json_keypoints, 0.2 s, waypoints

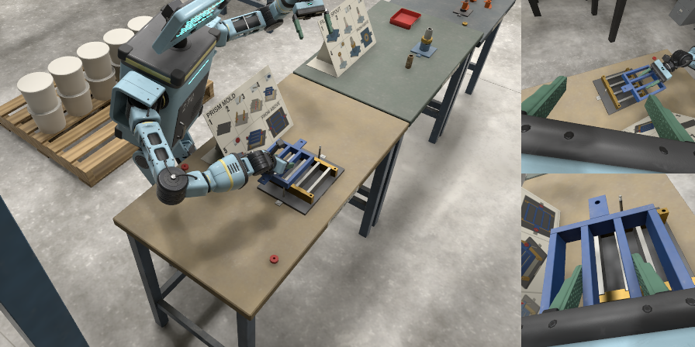R 510 -88 985, 21 77 -60, 96 -27 0, 64. L 499 276 1331, 53 -63 -57, -77 -64 0, 110. Base. Camera 879 -1332 2278, -24 65 -73, 93 36 1
{"right": {"points": [484.3, -181.2, 1056.4, 469.6, -77.0, 985.1, 550.4, -99.5, 984.9]}, "left": {"points": [435.4, 350.6, 1400.2, 449.1, 233.7, 1331.2, 548.6, 317.4, 1331.6]}, "base": [0.0, 0.0, 0.000]}

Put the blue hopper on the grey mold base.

{"right": {"points": [522.5, -147.9, 1050.1, 514.4, -44.9, 979.2, 583.6, -64.4, 979.4]}, "left": {"points": [434.7, 351.0, 1400.1, 448.4, 234.0, 1331.2, 547.9, 317.6, 1331.6]}}
